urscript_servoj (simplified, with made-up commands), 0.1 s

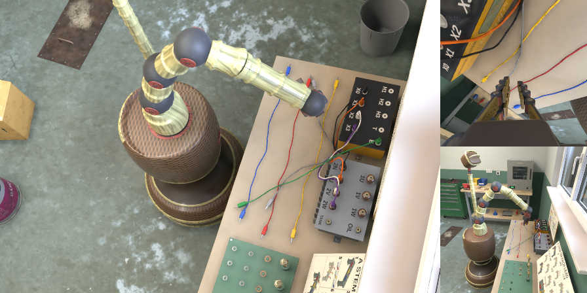R joints 9 20 10 101 31 57 27, 589 29 81, 0 43 -90, -82 -52 -25, 19. Torso joints 31. Camera 609 -799 1788, -19 35 -92, 98 9 -17
servoj([0.1623, 0.3490, 0.1736, 1.7697, 0.5332, 0.9916, 0.4687])
rq_move(218)
set_torso([0.031])

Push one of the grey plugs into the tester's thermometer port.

servoj([0.1707, 0.3475, 0.1849, 1.7950, 0.6232, 0.9813, 0.6806])
